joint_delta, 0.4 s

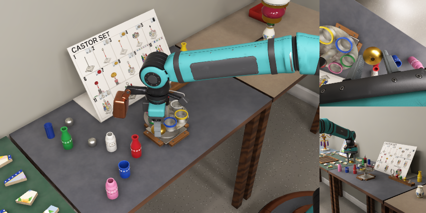R joints -50 2 105 0 73 -10, 448 466 144, 0 0 -100, -87 50 0, 47. Camera -358 830 1009, 68 -31 -66, -43 -90 -2

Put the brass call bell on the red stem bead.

R581500404498598420490
